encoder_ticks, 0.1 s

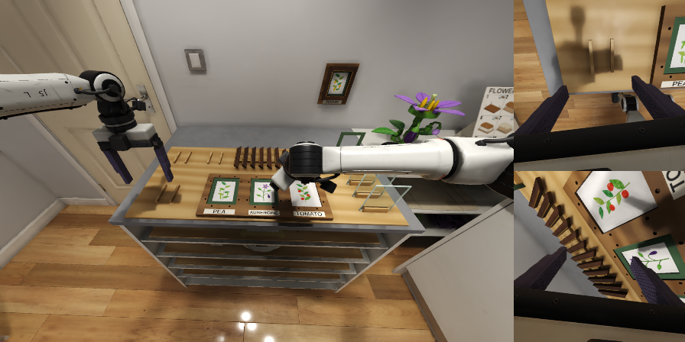R joints 91 27 -103 106 -136 74 43, 585 -78 99, 67 0 -74, -55 67 -50, 116. L joints 113 47 -123 77 -68 84 29, 511 355 124, -10 -2 -99, 11 -99 0, 115. Torso joints 387. Base. Head 3 43. Camera 153 4 502, 73 3 -68, 4 -100 0
3088,2351,878,3250,505,2884,2533,116,3339,2587,650,2924,1275,3008,2377,115,387,0,0,2048,2077,2537

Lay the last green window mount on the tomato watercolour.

3148,2381,834,3210,557,2811,2271,116,3339,2587,650,2923,1275,3009,2377,115,387,0,0,2048,2077,2537
